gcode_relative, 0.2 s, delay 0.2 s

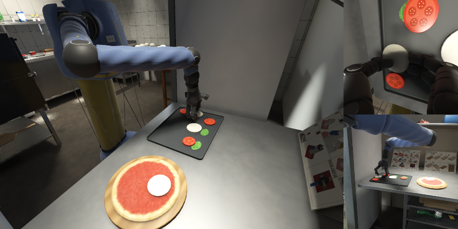R 791 -207 23, 5 26 -97, -17 -95 -26, 31, tips 0 -28 159, 15 26 160, -15 26 161. Base. Camera 947 -1018 516, -31 80 -52, 94 34 -4

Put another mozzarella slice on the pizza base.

G91 G1 X0.3 Y2.7 Z11.3 A5.2 B-1.1 C0.0 S29.8
M100 (middle) 0.0 -1.0 -0.4
